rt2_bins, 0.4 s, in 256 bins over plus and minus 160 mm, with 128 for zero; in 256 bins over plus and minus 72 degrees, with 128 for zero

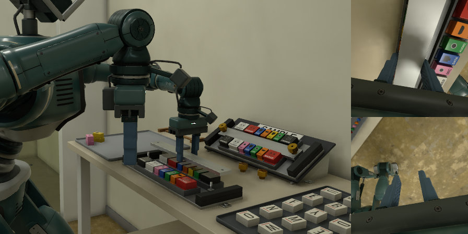R 331 -400 228, 1 0 -100, 8 -100 0, 34. L 441 141 68, -1 1 -100, -82 -57 0, 42. Base. Camera 410 -1107 435, -1 98 -19, 100 1 3

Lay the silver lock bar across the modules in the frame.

0 128 128 128 128 128 128 176 130 128 121 128 128 128 182 128 128 128
